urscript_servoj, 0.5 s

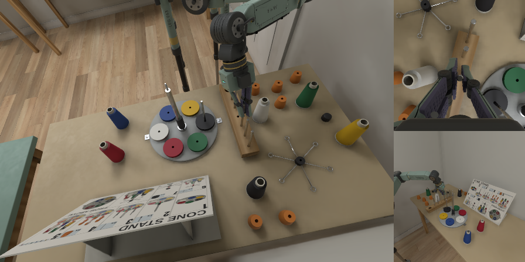R joints -65 95 79 125 103 90 106, 713 40 132, 41 10 -91, 25 -97 0, 7. Torso joints 600. Base. Camera 1045 -108 646, -50 -2 -87, 18 97 -13
servoj([-1.1308, 1.6643, 1.3708, 2.1732, 1.7966, 1.5651, 1.8435])
rq_move(241)
set_torso([0.600])
set_base([0.000, 0.000, 0.0000])

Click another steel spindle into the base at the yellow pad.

servoj([-1.0177, 1.8142, 1.2086, 2.2100, 1.5935, 1.7405, 1.5289])
rq_move(255)
